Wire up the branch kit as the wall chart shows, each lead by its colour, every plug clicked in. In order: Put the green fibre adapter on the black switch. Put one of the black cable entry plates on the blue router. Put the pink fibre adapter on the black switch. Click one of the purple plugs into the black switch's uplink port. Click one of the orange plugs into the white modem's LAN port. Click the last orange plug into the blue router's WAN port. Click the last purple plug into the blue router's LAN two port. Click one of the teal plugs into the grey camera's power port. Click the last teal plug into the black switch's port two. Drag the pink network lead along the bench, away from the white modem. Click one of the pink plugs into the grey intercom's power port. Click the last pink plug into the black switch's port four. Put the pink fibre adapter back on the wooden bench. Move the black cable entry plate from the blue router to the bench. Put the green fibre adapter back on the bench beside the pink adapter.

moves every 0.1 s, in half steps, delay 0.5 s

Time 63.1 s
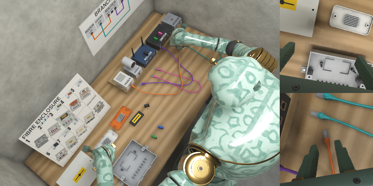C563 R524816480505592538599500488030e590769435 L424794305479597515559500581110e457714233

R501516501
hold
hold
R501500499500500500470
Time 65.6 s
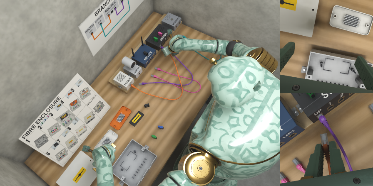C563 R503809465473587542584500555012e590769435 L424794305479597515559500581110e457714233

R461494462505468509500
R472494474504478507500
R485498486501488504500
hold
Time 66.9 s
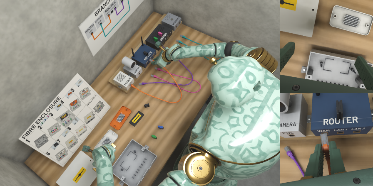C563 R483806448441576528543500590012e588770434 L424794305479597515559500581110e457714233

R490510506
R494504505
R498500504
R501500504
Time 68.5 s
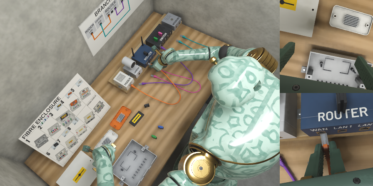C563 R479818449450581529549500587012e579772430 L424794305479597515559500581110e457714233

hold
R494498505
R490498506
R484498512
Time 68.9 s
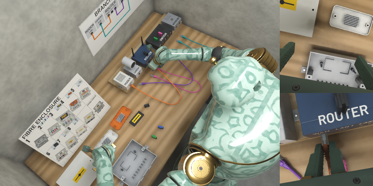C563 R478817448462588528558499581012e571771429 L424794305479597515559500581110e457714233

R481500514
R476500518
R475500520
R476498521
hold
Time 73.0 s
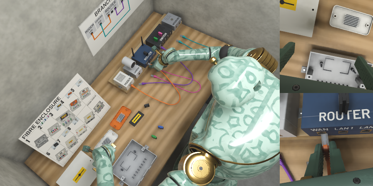C563 R479819450446580527544500590012e582772431 L424794305479597515559500581110e457714233

hold
hold
R507498493
R518494487501500504500
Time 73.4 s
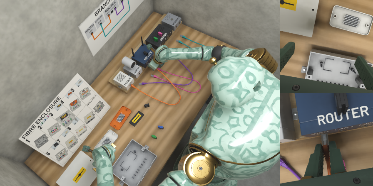C563 R478818449464590525557499582012e572771430 L424794305479597515559500581110e457714233

R522486489504494507500
R517472498509488513500
R510464505510482518500
R502460509512480519500
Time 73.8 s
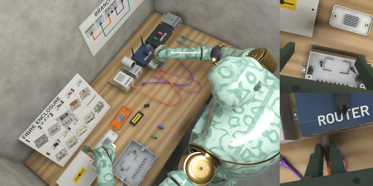C563 R478817448464590525557500582012e570770429 L424794305479597515559500581110e457714233

R501466507509484516500
R501476504506488513500
R501488501
hold
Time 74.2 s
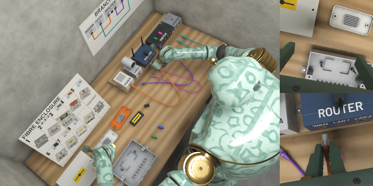C563 R482813447456586527552500585012e577771431 L424794305479597515559500581110e457714233

R500498500
hold
R500500500
R499514499500498500500
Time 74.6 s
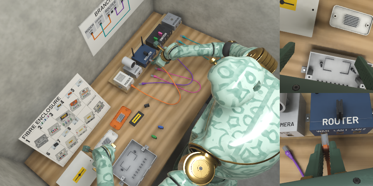C563 R482807448444578526542500591012e585770434 L424794305480597515559500581110e457714233

R497528497501496499500
R493540495503494500500
R490546495503492500500
R490538498
R489522502500498500500
R488510505500498500500
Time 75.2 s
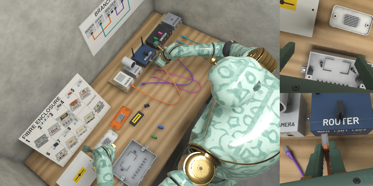C563 R482808448444578526542500591012e585770434 L424794305479597515559500581110e457714233

R493502507
R497500505
R501502504
R501502504
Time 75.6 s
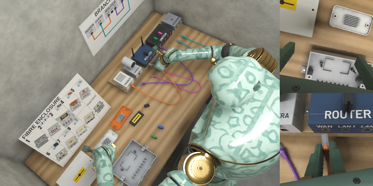C563 R480817448443578525538498593012e584772432 L424794305479597515559500581110e457714233

R501502504
R501502504
R501504504499502499500
R500502503494510490500
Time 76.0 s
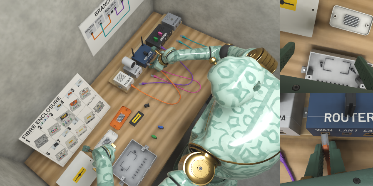C563 R478818449443578524537498593012e582772431 L424794305479597515559500581110e457714233

R497498500490520480500
R494496500487524477500
R494496500486522478500
R497496500491512484500
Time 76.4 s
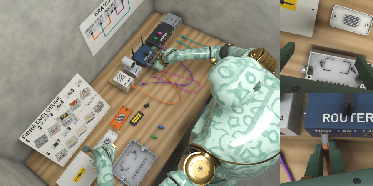C563 R478819449442578524537498593012e582772432 L424794305479597515559500581110e457714233

R500498500497504494500
R500500500
hold
hold
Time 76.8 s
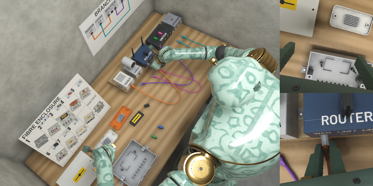C563 R477818449455585525547499588012e575771430 L424794305479597515559500581110e457714233

R496500504
R493500507
R490500509
R488500508
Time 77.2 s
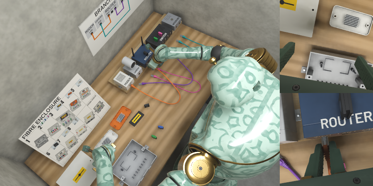C563 R477818449462589524552500585012e571770430 L424794305479597515559500581110e457714233

R490500509
R488502511
hold
hold
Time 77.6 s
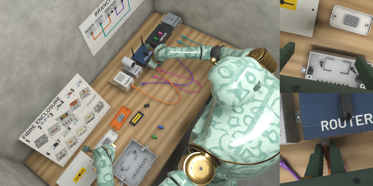C563 R476817450462589524552500585012e570770430 L424794305479597515559500581110e457714233

hold
R495500507
R500500503
R504500499
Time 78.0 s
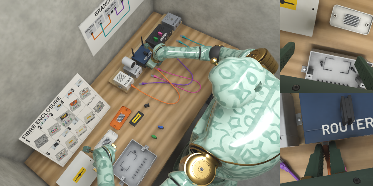C563 R475817450462589524553500585012e568770429 L424794304479597515559500581110e457714233

R507500496
R509500495
hold
hold
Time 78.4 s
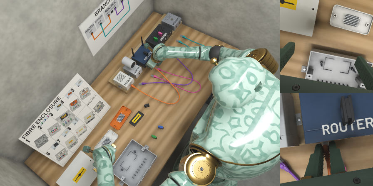C563 R475817450462589524553500585012e568770429 L424794305479597515559500581110e458714233

R507500496500500500515
hold
R509500495
hold
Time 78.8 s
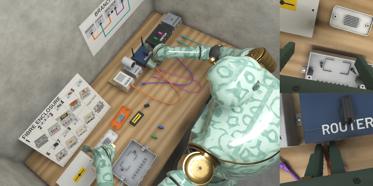C563 R475817450461589524553500585012e569770430 L423794305480597515559500581110e457714233

R500496500
R503480497
R509460492500498500500
R512442481499492499500
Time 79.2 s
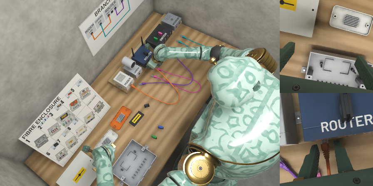C563 R476817450461589524553500585027e570770429 L424794305479597515559500581110e457714233

R507438472499486499500e506482519
R494460463499476499500
R481488455500468497500
R477502453500464497500
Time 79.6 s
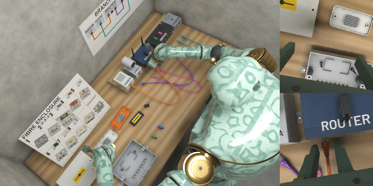C563 R477815449461589524553500585027e570770430 L424794305480597515559500581110e457714233

R477502453499462499503
R477502453499462499500
R477506453499462499500
R480524454499468499500
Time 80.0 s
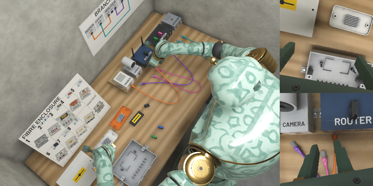C563 R477805442459590518540500592027e572767433 L424794305479597515559500581110e457714233

R484542458499476499500
R489550470500486500500
R495544483
R500526492
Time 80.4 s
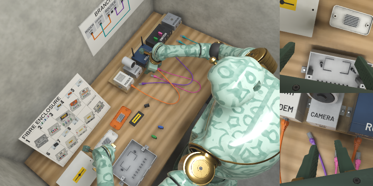C563 R472805432457590506513500599030e568767432 L424794305479597515559500581110e457714233

R501508499
R500500500
hold
R500500500
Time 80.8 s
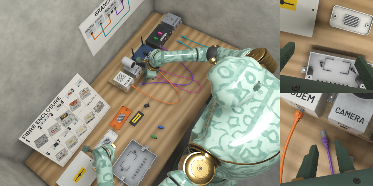C563 R468814425458591499497500600030e564769428 L424794305479597515559500581110e457714233

R497512500500494500500
R493524498499488499500
R490534498499490499500
R490538498500494500500
R493536498
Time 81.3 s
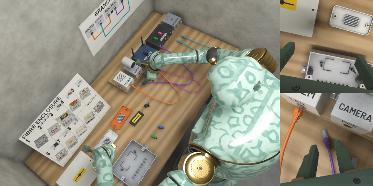C563 R468817424457590499497500600030e564770427 L424794305479597515559500581110e457714233

R493530498
R496518498
hold
R500502500
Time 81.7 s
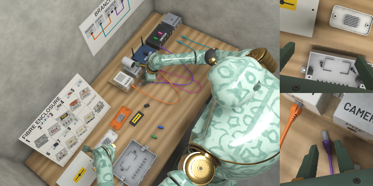C563 R466823424458591496491500600030e562770426 L424794305479597515559500581110e457714233

R500502500500500500470
hold
hold
hold
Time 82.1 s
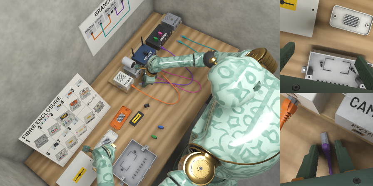C563 R465828424458591496490500600030e561771423 L424794305479597515559500581110e457714233

hold
hold
R500482500
R500458500
R500430503
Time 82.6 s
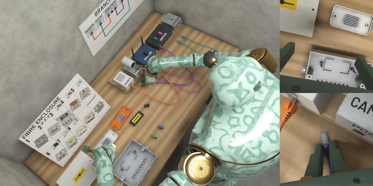C563 R465828423458591496490500600012e561771423 L424794305479597515559500581110e457714233

R505416506500502500500
R520426528498510504500
R538446555500522508500
R553470571499528511500
R562486581501532513500
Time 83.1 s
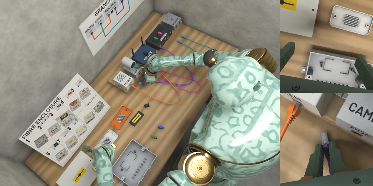C563 R465824423458591496490500600012e561771424 L424794305480597515559500581110e457714233

R565494584501534513500
R562494584504534513500
R560494583505534512500
R558496577505532512500
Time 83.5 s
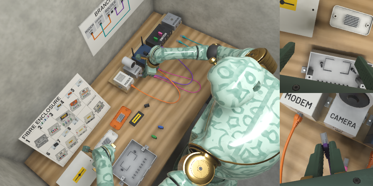C563 R469809429455589499499500600012e566767431 L424794305480597515559500581110e457714233

R547496562504526510500
R533496546503516506500
R516498524501508501500
R505500506
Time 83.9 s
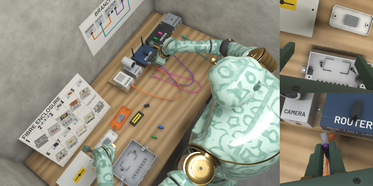C563 R483806448448584512524500597012e584767436 L424794305480597515559500581110e457714233

hold
hold
R499512499
R495528497
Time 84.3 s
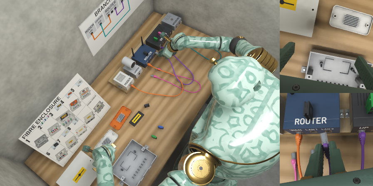C563 R493806462446580525542500591012e595766437 L424794305479597515559500581110e457714233

R492542494
R492546494500502500500
R492536500
R489522502
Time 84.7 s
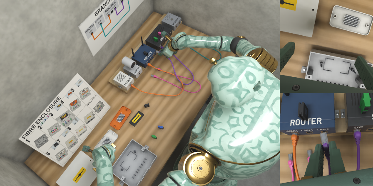C563 R493806462446580526543500590012e595766437 L424794305479597515559500581110e457714233

R491510505
R494504505
R497500505
R498500504
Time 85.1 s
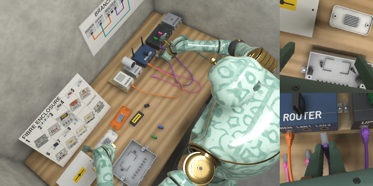C563 R491815462446580526544500590012e593769435 L424794305479597515559500581110e457714233

R500500503
R501502504
R501502504
R501502504500502497500
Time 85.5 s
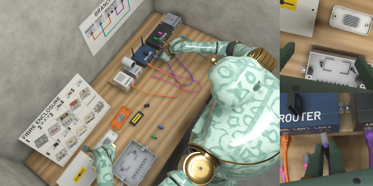C563 R490817463446580526544500590012e591770434 L424794305479597515559500581110e457714233

R499498501495510488500
R497496500490518480500
R494494500487522477500
R493492498486522478500
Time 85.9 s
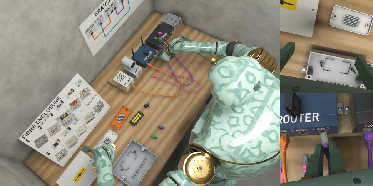C563 R489818464446580526544500590012e590770434 L424794305479597515559500581110e457714233

R496494498491514487500
hold
hold
R497498503
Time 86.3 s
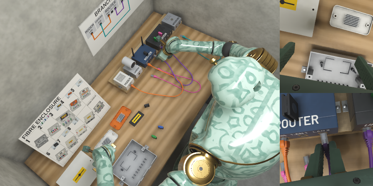C563 R489817463457586526552500586012e585770434 L424794305479597515559500581110e457714233

R493500507
R488500508
R488498508
R491498508
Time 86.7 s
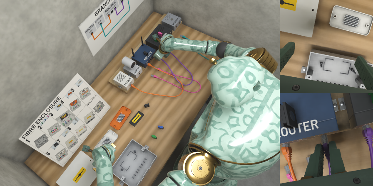C563 R488816463466591524559500581012e578769434 L424794305480597515559500581110e457714233

R491498508
hold
hold
R496498504
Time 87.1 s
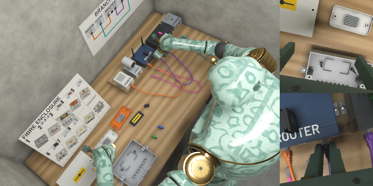C563 R486816464466591524559500581012e576768433 L424794305479597515559500581110e457714233

R500498503
R504498499
R507498496
hold
